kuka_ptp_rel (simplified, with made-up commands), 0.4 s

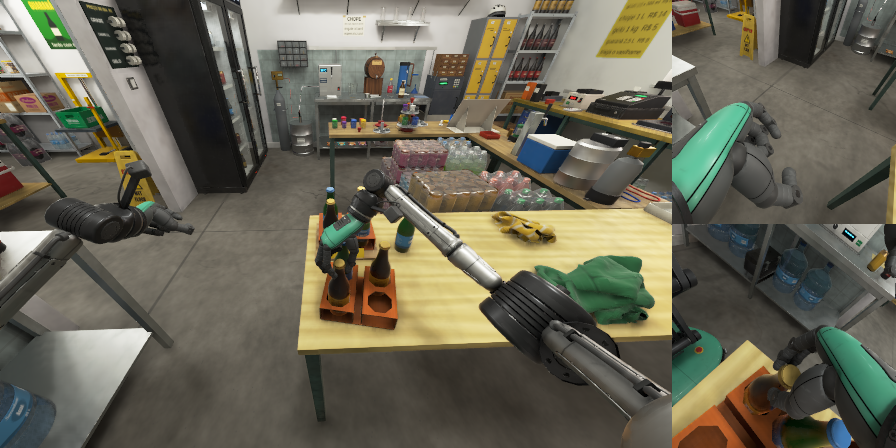R joints 57 17 -46 72 85 -97 -57, 466 -26 173, -18 -5 -98, -25 97 0, 24, tips 16 27 124, 24 63 125, 6 69 125, -10 43 56, -22 41 51. L joints 16 54 -5 111 34 -65 85, 562 351 249, 48 -43 -76, -66 -75 0, 25, tips 17 -19 106, 17 -75 107, 6 -44 74, -10 -40 66, -21 -39 59. Torso joints 342. Base. Camera 105 -3 592, 79 -3 -61, -4 -100 0

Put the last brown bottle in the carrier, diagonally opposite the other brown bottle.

R: PTP_REL {A1 2.97, A2 -0.30, A3 1.91, A4 -0.31, A5 1.23, A6 -2.04, A7 4.58}
R: GRIP(56.9)
R: SET_thumb({thumb_x -0.3, thumb_y -18.1, thumb_z -1.2})
R: SET_index({index_x 0.1, index_y 17.8, index_z 0.0})
R: SET_middle({middle_x 0.0, middle_y 17.1, middle_z -0.1})
R: SET_ring({ring_x 0.1, ring_y -2.5, ring_z 6.6})
R: SET_little({little_x -0.4, little_y -1.0, little_z 3.9})
L: PTP_REL {A1 -0.03, A2 0.01, A3 0.01, A4 0.09, A5 -0.04, A6 -0.04, A7 0.05}
L: GRIP(25.5)
